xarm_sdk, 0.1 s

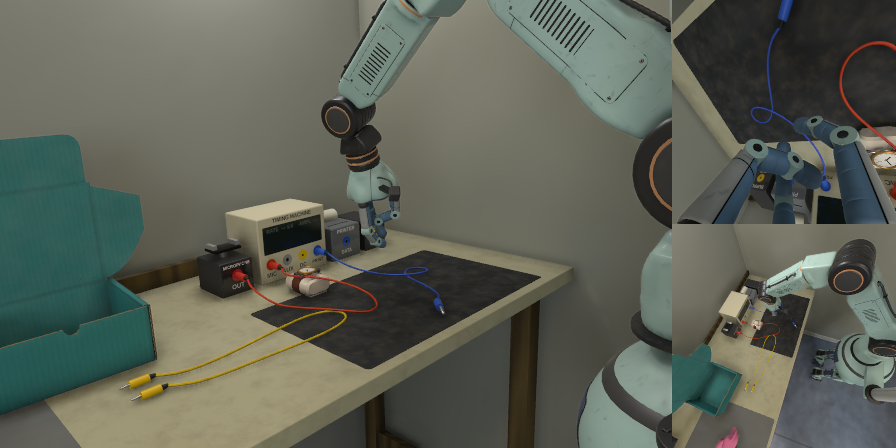R 530 -130 109, -2 -33 -94, 77 60 -22, 31, tips 0 28 102, 18 11 147, -18 10 147. Base. Camera -155 630 391, 71 -66 -24, -69 -73 -5
arm.set_servo_cartesian([530.2, -130.0, 109.3, -166.6, 14.0, 131.2])
arm.set_gripper_position(185)
arm.move_thumb(0.0, 28.2, 102.1)
arm.move_index(18.4, 10.7, 146.6)
arm.move_middle(-18.2, 10.0, 146.8)
base.move(0.0, 0.0, 0.0)

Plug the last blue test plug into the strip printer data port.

arm.set_servo_cartesian([520.8, -129.4, 109.2, -166.8, 11.4, 122.1])
arm.set_gripper_position(184)
arm.move_thumb(0.0, 28.2, 102.2)
arm.move_index(18.2, 10.8, 146.6)
arm.move_middle(-18.1, 10.1, 146.9)
base.move(0.2, 0.0, 0.0)
